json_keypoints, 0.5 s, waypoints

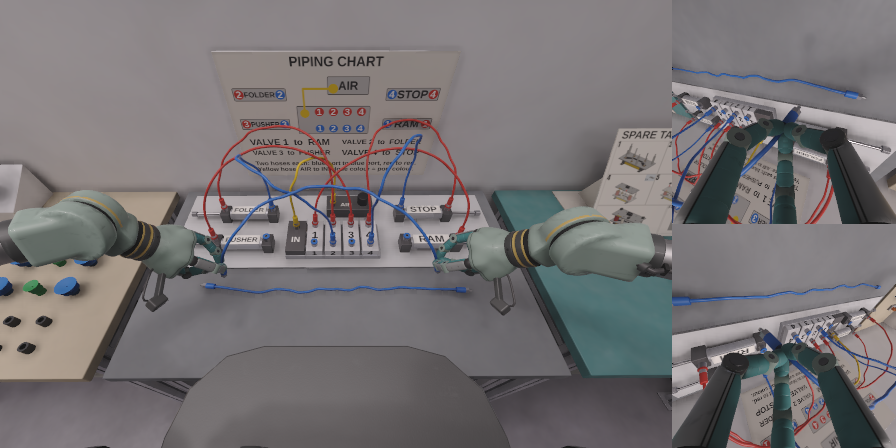R 421 -217 172, 38 49 -78, 30 74 61, 0, tips 0 -4 142, 8 0 147, -7 1 148. L 413 244 169, 29 -40 -87, -41 77 -49, 1, tips 0 8 145, 10 -3 147, -8 -2 147. Base. Head 0 50. Camera 102 0 671, 64 0 -77, 0 -100 0
{"right": {"points": [375.9, -276.3, 265.9, 418.4, -224.7, 165.7, 424.4, -210.0, 177.8], "thumb": [0.0, -4.3, 142.2], "index": [8.1, -0.2, 147.2], "middle": [-6.9, 0.6, 147.5]}, "left": {"points": [379.0, 291.7, 273.4, 408.9, 252.4, 163.5, 417.6, 235.8, 173.9], "thumb": [0.0, 8.2, 145.2], "index": [9.6, -2.7, 146.9], "middle": [-7.6, -2.4, 147.4]}, "base": [0.0, 0.0, 0.000], "head": [0.000, 0.874]}

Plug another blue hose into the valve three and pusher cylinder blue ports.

{"right": {"points": [379.1, -199.1, 239.2, 431.2, -134.4, 147.5, 447.7, -105.3, 196.8], "thumb": [0.0, 14.6, 128.7], "index": [-29.1, -16.8, 112.3], "middle": [30.1, -17.5, 111.5]}, "left": {"points": [387.3, 309.8, 254.2, 432.9, 246.6, 162.3, 440.8, 235.0, 176.5], "thumb": [0.0, 5.4, 143.6], "index": [-0.2, 0.1, 142.0], "middle": [2.6, 1.2, 142.3]}}
